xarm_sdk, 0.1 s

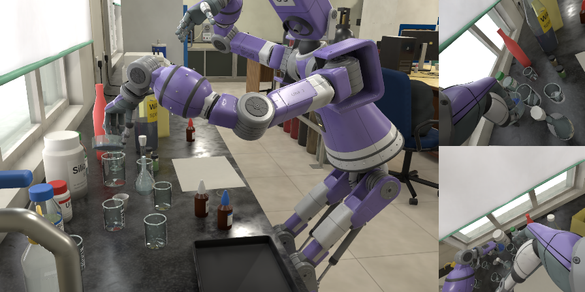R 460 -52 1266, 17 80 -57, 86 -41 -32, 96, tips 15 -12 123, 21 106 124, 4 106 125, -13 107 122. L 688 146 970, 11 11 -99, -60 80 2, 0, tips 18 -40 124, 21 -54 126, 5 -48 122, -13 -51 122. Camera 591 1204 1302, -16 -93 -32, -99 16 2
right.set_servo_cartesian([459.5, -52.4, 1265.8, -150.9, -49.4, 41.6])
right.set_gripper_position(850)
right.move_thumb(14.9, -12.0, 123.1)
right.move_index(21.1, 105.6, 124.2)
right.move_middle(3.9, 106.3, 125.3)
right.move_ring(-12.6, 106.7, 121.6)
left.set_servo_cartesian([687.7, 146.4, 970.2, 178.8, 8.8, -143.1])
left.set_gripper_position(0)
left.move_thumb(17.5, -39.7, 123.8)
left.move_index(21.4, -53.7, 126.4)
left.move_middle(5.3, -48.3, 122.2)
left.move_ring(-13.3, -50.6, 121.9)

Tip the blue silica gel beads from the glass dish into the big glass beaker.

right.set_servo_cartesian([459.4, -52.2, 1265.9, -150.9, -49.4, 41.6])
left.set_servo_cartesian([690.3, 137.2, 970.3, 177.7, 10.1, -143.4])
left.move_thumb(20.7, -77.2, 102.8)
left.move_index(18.2, -26.7, 112.4)
left.move_middle(5.1, -42.8, 119.1)
left.move_ring(-11.9, -44.0, 118.6)
